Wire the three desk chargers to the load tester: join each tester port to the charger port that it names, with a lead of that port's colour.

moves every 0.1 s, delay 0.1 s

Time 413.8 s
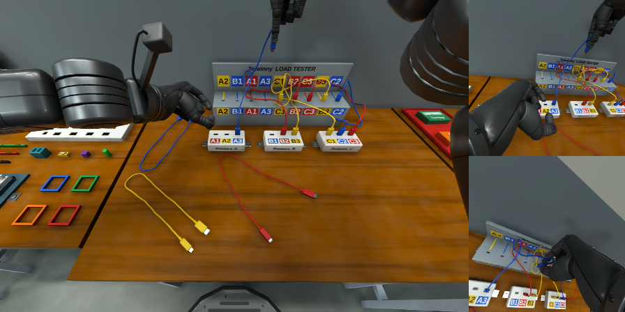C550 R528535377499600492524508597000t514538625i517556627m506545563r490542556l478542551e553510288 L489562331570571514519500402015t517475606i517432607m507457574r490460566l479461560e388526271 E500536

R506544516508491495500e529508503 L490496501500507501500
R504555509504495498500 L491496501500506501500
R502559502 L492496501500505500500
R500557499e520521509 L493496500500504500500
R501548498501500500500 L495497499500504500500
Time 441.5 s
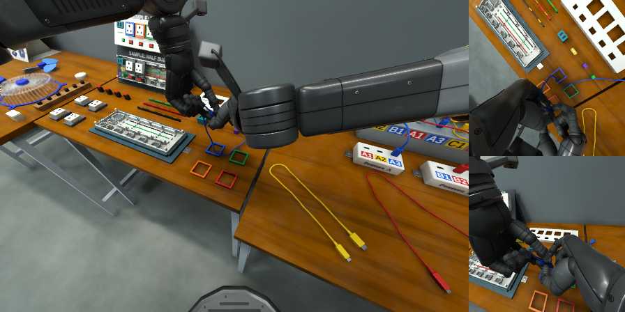C550 R490567334436571530543499590002t517534606i519558608m507545563r489543556l478542551e586519287 L489562334564568465563427475004t515468624i516440625m506456574r490460566l479461560e419514287 E500536

L500499499t500497500i500505500
Li499500500
Lt500497501i500499500
Lt500499500
Lt500497499i501507498m500500499
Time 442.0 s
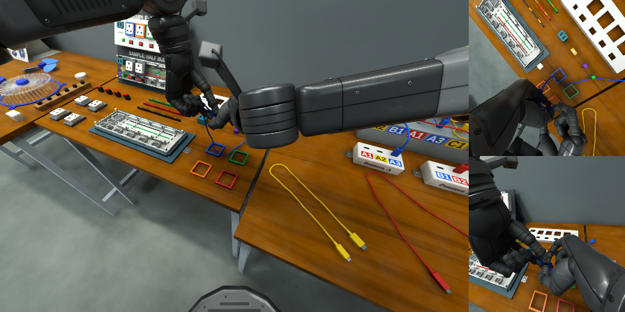C550 R490567334436571530543499590002t517534606i519558608m507545563r489543556l478542551e587519287 L489562334564568465563427475000t515464625i516441626m506456574r490460566l479461560e419514287 E500536

Lt501492497i502513496m500500497r500500497l500500498
Rt500505498i500494497 Lt501489496i502516495l501500497
Rt500502499i500498499 Lm500500497r500500497
Rt500499500i500501500 Lm500500497r500500497l501499497
Lm500500497r500500497
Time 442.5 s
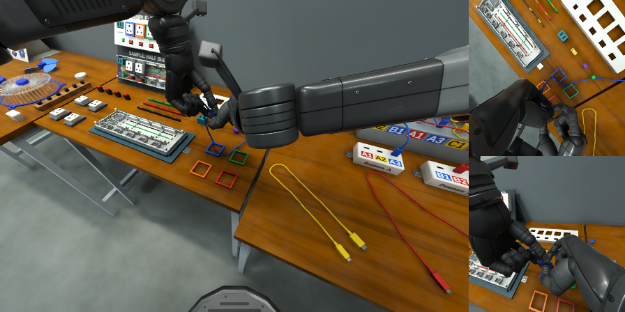C550 R490566334436571530543499590003t517534606i519558608m507545563r489543556l478542551e587519287 L489562334564568465563427475000t515464624i516445626m506456571r490460563l479461557e419514287 E500536

Rt500498500i500502500 Lm500500497r500500497l500500498
Rt500497500i500502500 Lm500500497r500500497l500500498
Rt500494500i500506500m500500501r500500501l500500501
Rt500493500i499508500m500499505r500499502l500499503 Lm500500497r500499497l500499498
Rt500496500m500499506r500498506l501497504
